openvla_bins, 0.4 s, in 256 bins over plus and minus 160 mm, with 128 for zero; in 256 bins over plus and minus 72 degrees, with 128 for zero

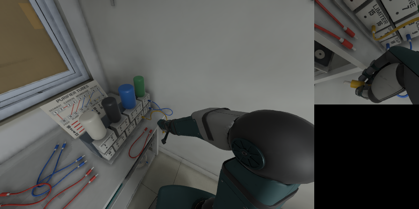R 49 175 723, 20 59 79, -62 -55 56, 7, tips 14 34 125, 21 57 126, 3 55 125. Base. Camera 1397, 0 -75 -66

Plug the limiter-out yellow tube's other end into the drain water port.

102 90 78 101 141 164 0 128 128 128 128 128 128 128 128 128 128 128 128
